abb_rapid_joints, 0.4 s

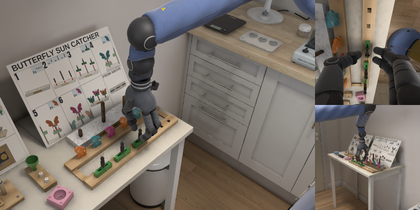R joints 102 11 -112 100 -69 9 -20, 705 86 82, -2 0 -100, -95 -31 2, 30, tips 0 -27 176, 15 25 178, -15 26 178. Torso joints 736. Base. Camera 10 489 844, 65 -43 -63, -52 -85 6
MoveAbsJ [102.0,10.5,-112.4,99.6,-68.6,9.2,-19.7], vmax, fine, tool0;
g_MoveTo 30.1;
Set_thumb [0.0,-27.2,176.5];
Set_index [15.2,25.3,177.9];
Set_middle [-15.2,25.5,178.1];
Set_torso [735.8];
Set_base [0.0,0.0,0.0];

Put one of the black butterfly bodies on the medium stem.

MoveAbsJ [99.6,9.9,-113.7,98.6,-67.6,6.8,-20.1], vmax, fine, tool0;
g_MoveTo 20.6;
Set_thumb [0.0,-22.7,176.5];
Set_index [15.2,21.3,177.9];
Set_middle [-15.2,21.0,178.1];
